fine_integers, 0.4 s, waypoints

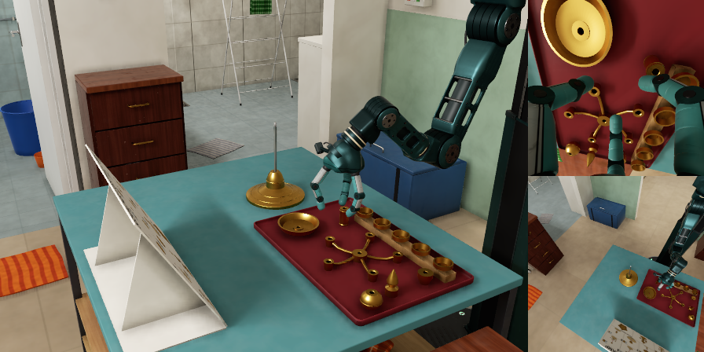R 511 197 87, 11 8 -99, -99 0 -11, 64, tips 0 -40 153, 35 20 152, -35 20 152. Base. Camera 809 1338 677, -9 -91 -40, -99 11 -1
51092,19651,8703,-21243,21250,-261,6361,0,-3988,15254,3498,2020,15234,-3467,2002,15224,0,0,0

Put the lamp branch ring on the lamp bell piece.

49075,30605,5523,-23942,20299,57,6382,0,-3913,15259,3498,2013,15234,-3468,2044,15223,2,0,1
